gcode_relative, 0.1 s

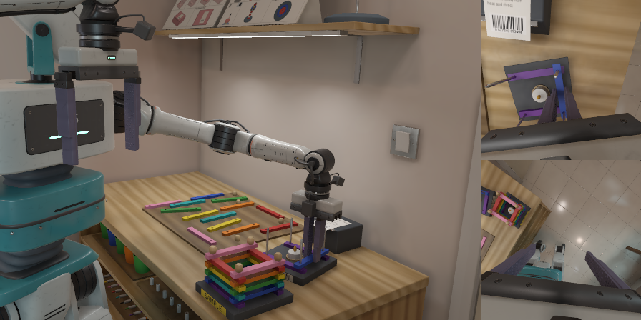R 356 -110 405, 0 0 -100, 0 -100 0, 128. L 543 440 49, -1 0 -100, 98 -21 -1, 17. Base. Camera 925 -667 572, -47 85 -23, 87 49 3

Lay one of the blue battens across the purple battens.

T2 G91 G1 X-0.3 Y0.2 Z-1.3 A0.0 B0.0 C0.0 S0.0
